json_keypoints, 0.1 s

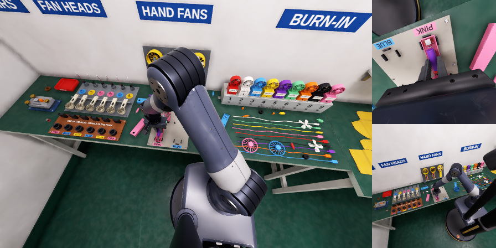R 343 356 42, 0 0 -100, 1 100 0, 17. Base. Camera 7 163 743, 49 6 -87, 11 -99 0
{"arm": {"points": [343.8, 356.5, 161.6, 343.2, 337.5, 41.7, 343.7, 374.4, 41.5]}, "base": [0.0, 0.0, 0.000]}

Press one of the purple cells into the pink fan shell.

{"arm": {"points": [344.2, 357.4, 155.9, 343.6, 340.8, 36.0, 344.1, 372.9, 35.8]}, "base": [0.1, 0.0, 0.000]}
